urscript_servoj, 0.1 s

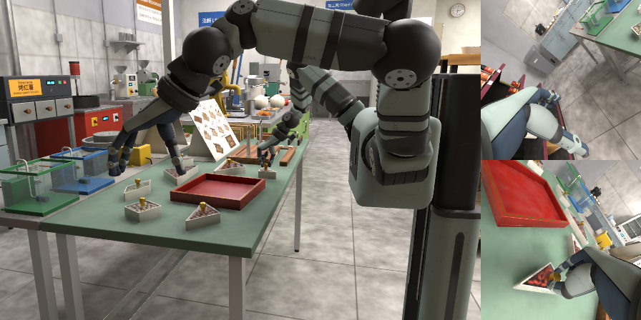R joints 135 13 -64 115 -66 0 -44, 405 -435 53, 0 0 -100, 98 18 0, 7, tips 13 25 105, 13 52 106, 5 37 62, -9 34 55. L joints 170 48 17 85 56 -28 -59, 502 450 263, 1 0 -100, -100 -8 -1, 81, tips 13 10 103, 18 -89 104, 3 -89 105, -11 -90 102. Torso joints 568. Base. Camera 267 980 411, 16 -96 -23, -99 -17 0
servoj([2.3592, 0.2232, -1.1150, 2.0156, -1.1580, 0.0052, -0.7603]) # right
rq_move(233) # right
set_thumb([0.013, 0.025, 0.105]) # right
set_index([0.013, 0.052, 0.106]) # right
set_middle([0.005, 0.037, 0.062]) # right
set_ring([-0.009, 0.034, 0.055]) # right
servoj([2.9750, 0.8461, 0.3003, 1.4779, 0.9727, -0.4827, -1.0229]) # left
rq_move(0) # left
set_thumb([0.013, 0.010, 0.103]) # left
set_index([0.018, -0.089, 0.104]) # left
set_middle([0.003, -0.089, 0.105]) # left
set_ring([-0.011, -0.090, 0.102]) # left
set_torso([0.568])
set_base([0.000, 0.000, 0.0000])

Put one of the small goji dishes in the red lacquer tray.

rq_move(255) # right
set_thumb([0.014, 0.037, 0.101]) # right
set_index([0.015, 0.041, 0.101]) # right
set_middle([0.005, 0.037, 0.059]) # right
set_ring([-0.009, 0.034, 0.053]) # right
